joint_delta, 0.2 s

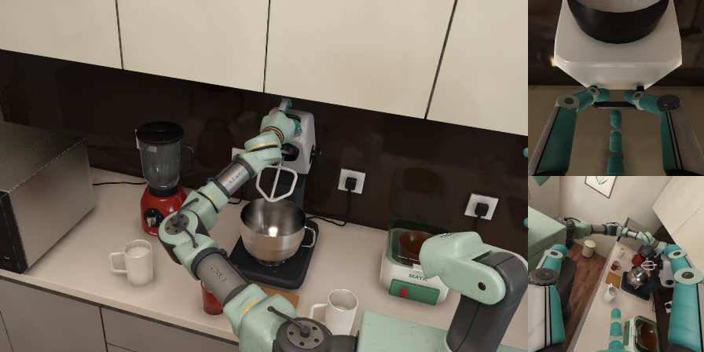R joints 87 35 -10 110 -87 106 -114, 324 -116 608, -6 95 -30, 100 4 -5, 142, tips 0 -82 147, 71 41 147, -71 41 147. L joints 87 58 -64 88 44 -41 -1, 737 417 500, 100 -1 -1, 0 86 -50, 30, tips 0 22 145, 19 -8 145, -23 -13 146. Torso joints 473. Camera -455 176 1031, 83 21 -52, 28 -96 6

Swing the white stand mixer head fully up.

R500499500501500499501500 L493502506504487501509568t500545499i535467498m478487500
